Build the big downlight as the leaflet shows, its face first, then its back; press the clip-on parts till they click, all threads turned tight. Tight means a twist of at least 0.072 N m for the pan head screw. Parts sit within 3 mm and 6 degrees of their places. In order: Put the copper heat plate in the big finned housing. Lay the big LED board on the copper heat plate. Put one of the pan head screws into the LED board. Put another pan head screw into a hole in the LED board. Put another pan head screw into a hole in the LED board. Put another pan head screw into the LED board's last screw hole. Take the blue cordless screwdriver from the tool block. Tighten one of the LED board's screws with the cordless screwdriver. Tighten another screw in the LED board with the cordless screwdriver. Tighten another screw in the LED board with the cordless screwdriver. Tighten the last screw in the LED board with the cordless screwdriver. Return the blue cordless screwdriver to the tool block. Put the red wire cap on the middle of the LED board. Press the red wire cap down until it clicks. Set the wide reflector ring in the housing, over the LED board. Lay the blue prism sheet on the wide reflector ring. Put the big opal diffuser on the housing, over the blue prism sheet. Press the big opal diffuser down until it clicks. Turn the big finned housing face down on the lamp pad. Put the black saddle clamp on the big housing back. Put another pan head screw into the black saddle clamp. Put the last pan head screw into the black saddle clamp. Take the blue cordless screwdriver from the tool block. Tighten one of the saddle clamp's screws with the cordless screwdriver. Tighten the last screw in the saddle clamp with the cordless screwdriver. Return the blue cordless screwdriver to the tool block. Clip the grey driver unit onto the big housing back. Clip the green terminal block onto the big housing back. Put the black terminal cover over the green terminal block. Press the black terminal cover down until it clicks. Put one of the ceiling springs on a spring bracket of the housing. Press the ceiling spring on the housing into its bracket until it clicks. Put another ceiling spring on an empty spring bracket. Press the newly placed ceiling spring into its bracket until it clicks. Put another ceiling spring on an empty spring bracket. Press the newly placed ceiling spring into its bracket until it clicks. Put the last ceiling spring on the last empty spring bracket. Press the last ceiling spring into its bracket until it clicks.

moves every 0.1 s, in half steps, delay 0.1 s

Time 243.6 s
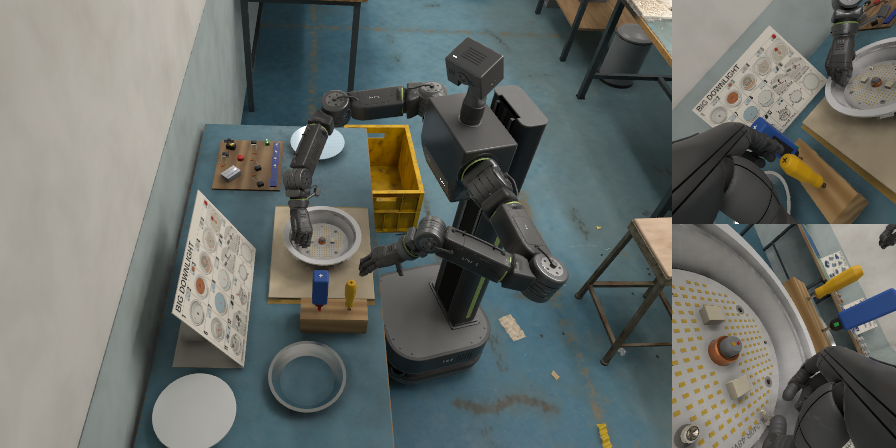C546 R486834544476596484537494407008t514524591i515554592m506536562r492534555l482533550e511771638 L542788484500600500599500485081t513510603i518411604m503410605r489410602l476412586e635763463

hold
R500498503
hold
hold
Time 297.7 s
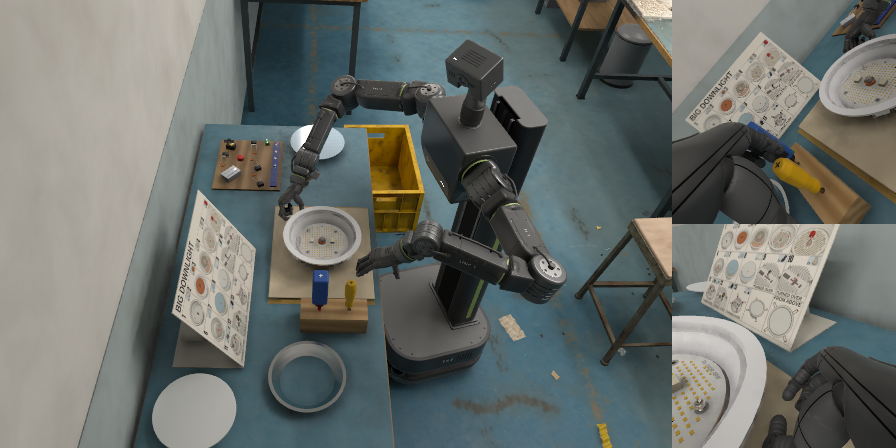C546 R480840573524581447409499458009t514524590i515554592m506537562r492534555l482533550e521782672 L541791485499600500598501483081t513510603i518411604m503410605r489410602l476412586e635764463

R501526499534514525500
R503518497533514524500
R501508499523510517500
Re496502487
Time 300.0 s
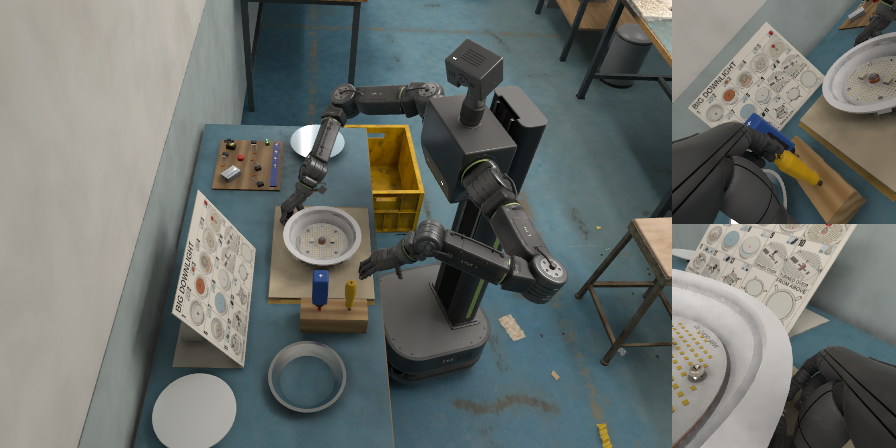C546 R480846573510591460408493461009t514524590i515554592m506537562r492534555l482533550e521787668 L542791484500600500599500485081t513510603i518411604m503410605r489410602l476412586e635764463

R501504501506500503500
R501504501
R501504501
hold
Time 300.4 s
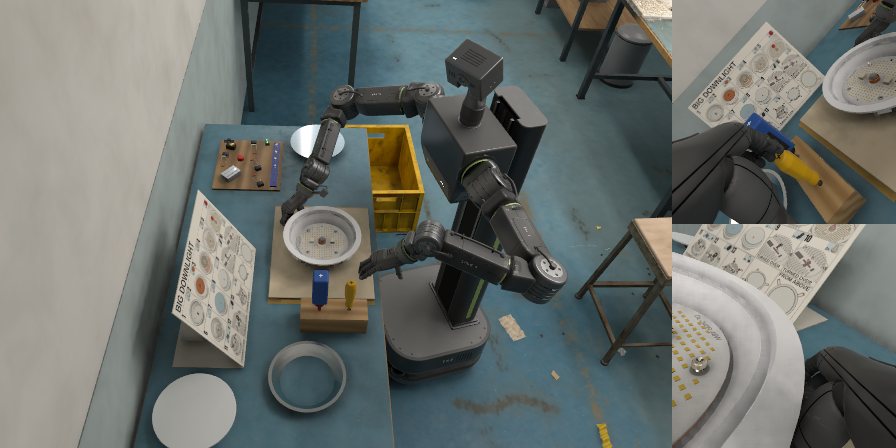C546 R480847573508593464408493461009t514524590i515554592m506537562r492534555l482533550e521788667 L542791484500600500599500484081t513510603i518411604m503410605r489410602l476412586e635764463

R501502501
R501504501
Rt500500501
R501498501
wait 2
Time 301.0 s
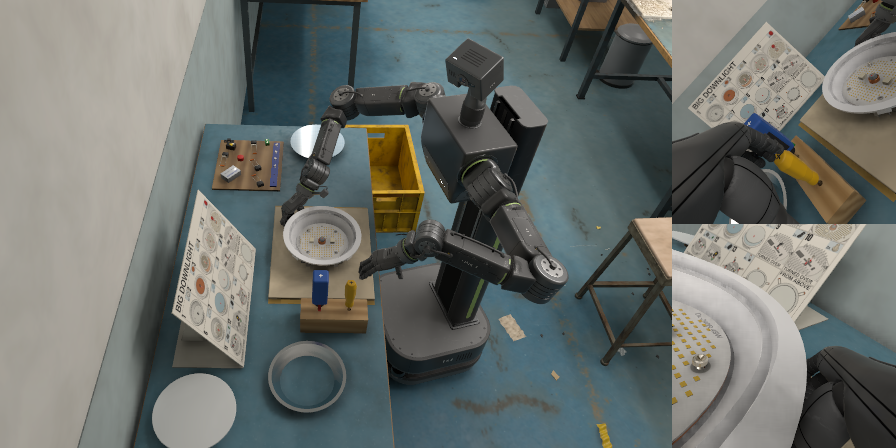C546 R480848573508593464408493461008t515525590i515554592m506537562r492534555l482533550e521788667 L542791484500600500599500484081t513510603i518411604m503410605r489410602l476412586e635764463

hold
R501500501
hold
Rt500499501
hold
Rt500503500i501496500
Rt500504500i501495500
hold
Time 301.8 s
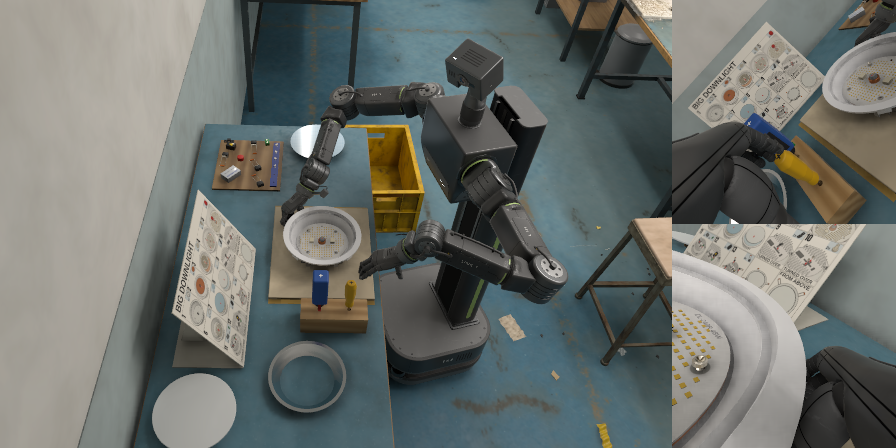C546 R480848573508593464408493461005t515527590i515552592m506537562r492534555l482533550e521788667 L542791484500600500599500485081t513510603i518411604m503410605r489410602l476412586e635764463

Ri500495500
Ri500495500
Rt499501500i500495500
Rt500498500i500499500
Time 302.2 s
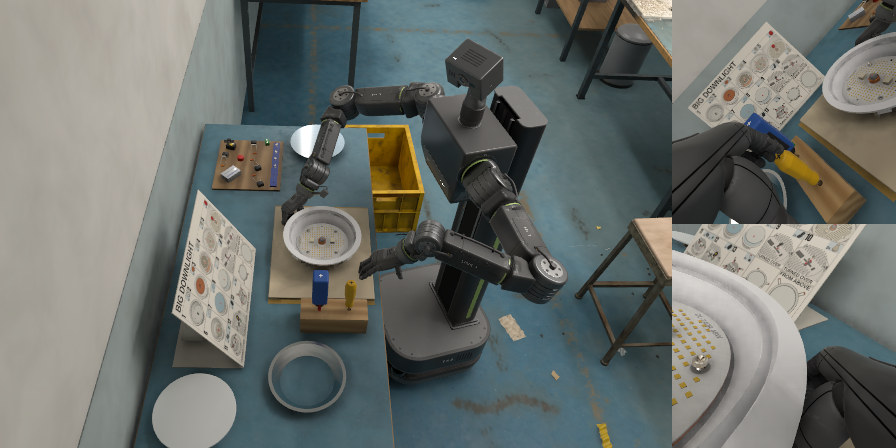C546 R480848573508593464408493461001t515529590i515547592m506537562r492534555l482533550e521788667 L542791484500600500599500485081t513510603i518411604m503410605r489410602l476412586e635764463

Rt500500499i500499499m500500499
R501498501m500500498r500500499l500500499
R501496501t500503499i500498499r500500498l500500498
R501494501m500500498
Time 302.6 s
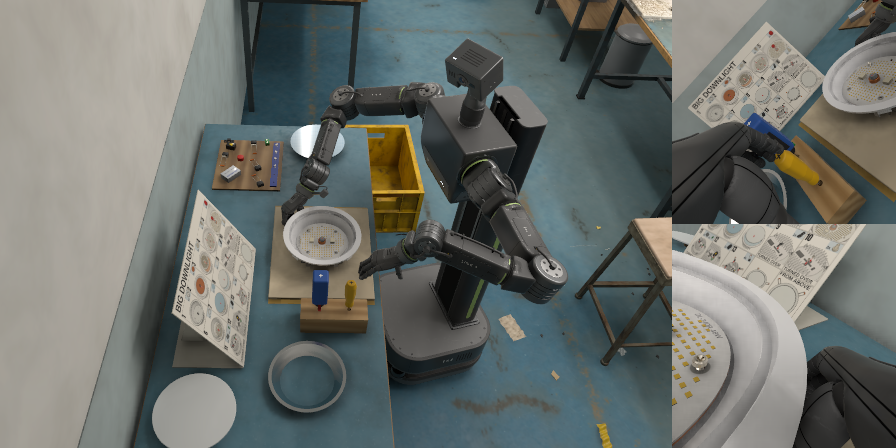C546 R480848573508593464408493461001t515528590i516546592m506537561r492534554l482533549e521788667 L542791484500600500599500485081t513510603i518411604m503410605r489410602l476412586e635764463

R501492501t500502500
R500490503
R499490504r499500499
R496492507i500498499
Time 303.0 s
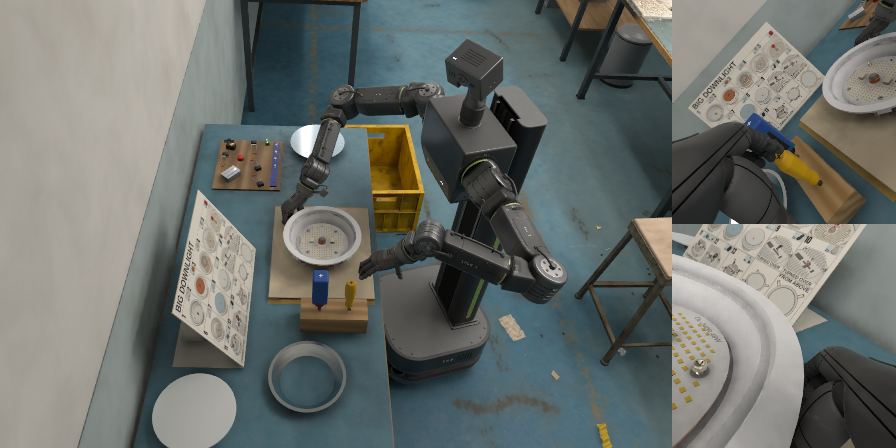C546 R479846573508593464408493461000t515529590i516546592m506537559r492534553l482533548e520787667 L542791484500600500599500485081t513510603i518411604m503410605r489410602l476412586e635764463

R493494510
R490496513
R489496514
R487498516
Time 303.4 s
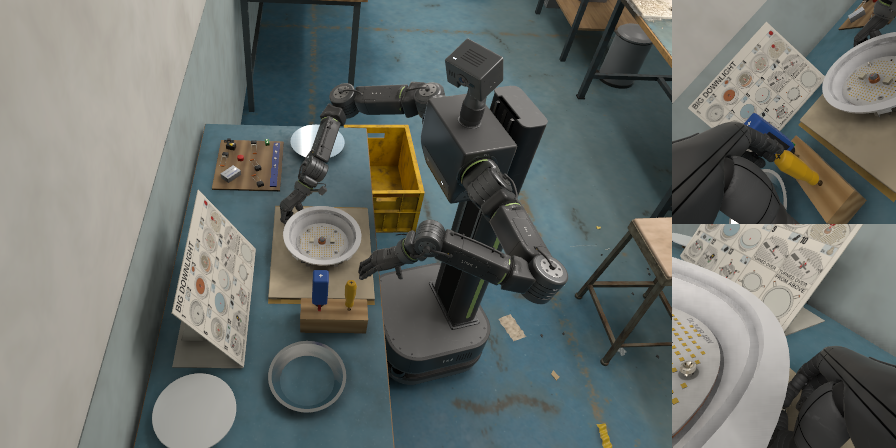C546 R478846575508593464408493461000t515529590i516546592m506537559r491534552l482533548e521786668 L542791484500600500599500485081t513510603i518411604m503410605r489410602l476412586e635764463

R487498516
R489498514
hold
hold
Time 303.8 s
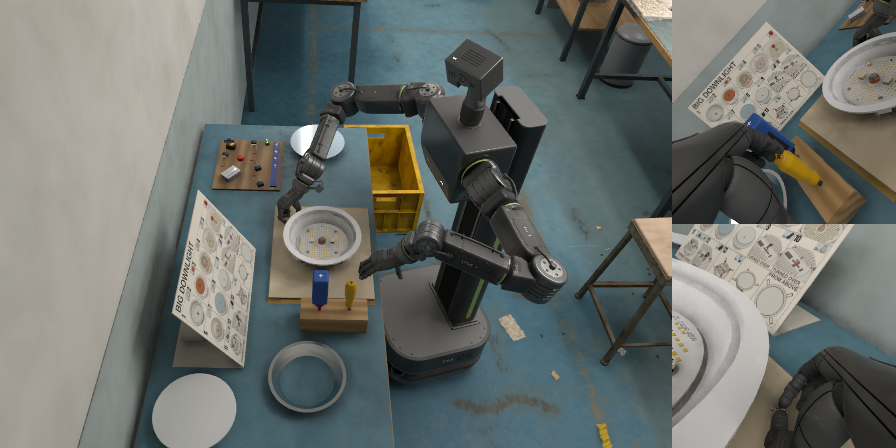C546 R476845577508593464408493461000t515529590i516546592m506537559r491534552l482533548e521785669 L542791484500600500599500485081t513510603i518411604m503410605r489410602l476412586e635764463

hold
R501498504
R500498508
R499498513
R496496518
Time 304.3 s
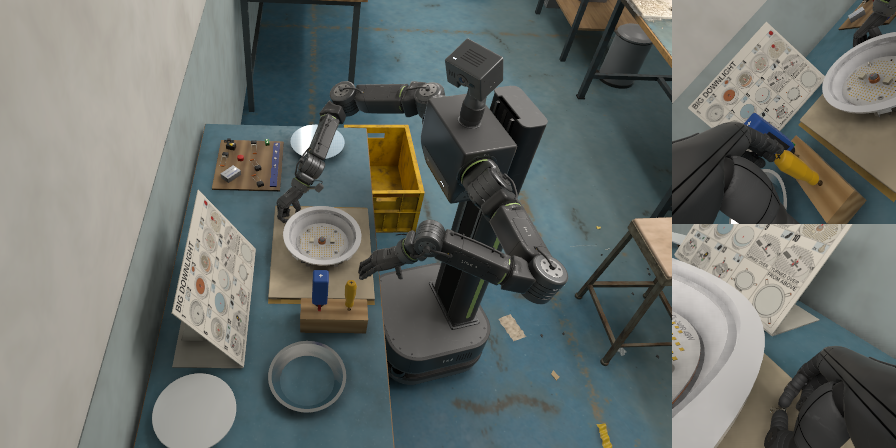C546 R475845577508593464408493461000t515529590i516546592m506537559r491534552l482533548e521785670 L542791484500600500599500485081t513510603i518411604m503410605r489410602l476412586e635764463

R494496523
R494494525
R493494530501500501500
R492494534503498503500
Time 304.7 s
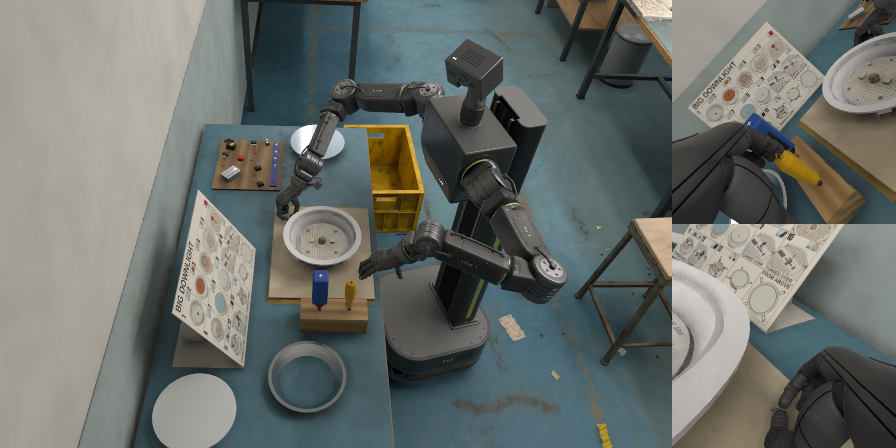C546 R474845581508593464408493461000t515529590i516546592m506537559r491534552l482533548e522784673 L542791484500600500599500484081t513510603i518411604m503410605r489410602l476412586e635764463

R492494537507496504500
R490496538511494508500
R490496538514492511500
R490496538516492513500
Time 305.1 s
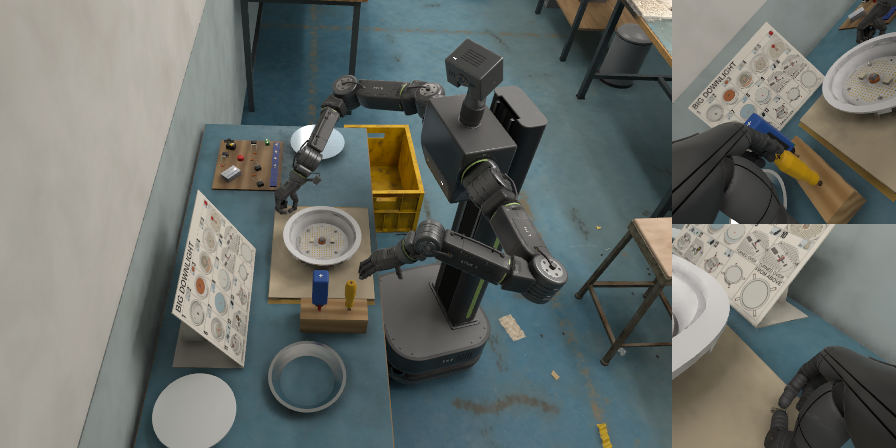C546 R473844587506595469410492458000t515529590i516546592m506537559r491534552l482533548e523782676 L542791484500600500599500485081t513510603i518411604m503410605r489410602l476412586e635764463

R492494540516492513500
R492494540516492513500e503480514
R492496540516490513500
R490496538516490513500
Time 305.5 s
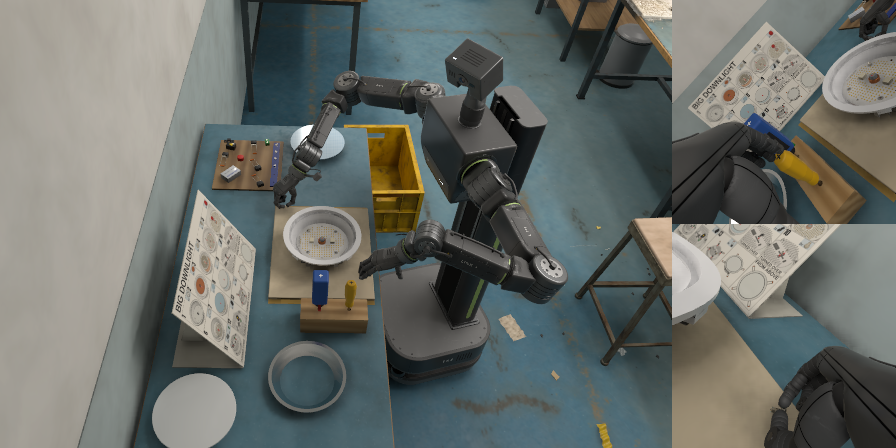C546 R471844594500597478412489453000t515529590i516546592m506537559r491534552l482533548e524779679 L542791484500600500599500484081t513510603i518411604m503410605r489410602l476412586e635764463

R490498538517492514500
R490498538517492514500
R492498537516492513500
R493496533514492511500
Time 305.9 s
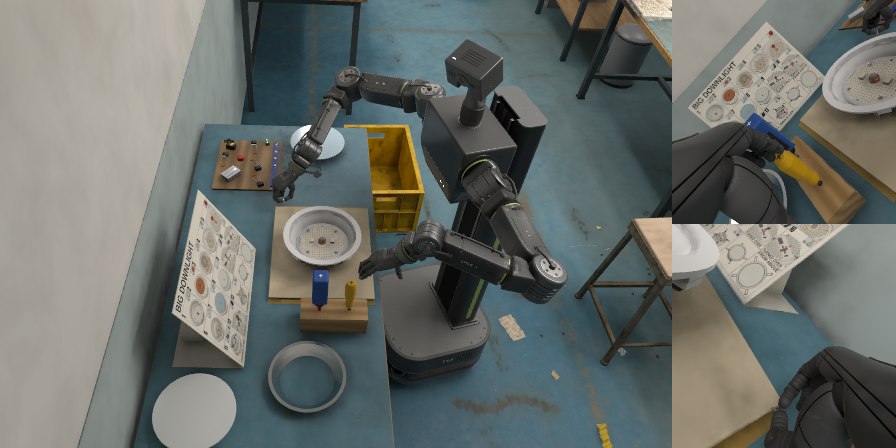C546 R468843600493599487416487447000t515529590i516546592m506537559r491534552l482533548e525777681 L542791484500600500599500484081t513510603i518411604m503410605r489410602l476412586e635764463

R493496530511494511500
R494498525510494510500
R496500521507496507500
R499500516507496504500
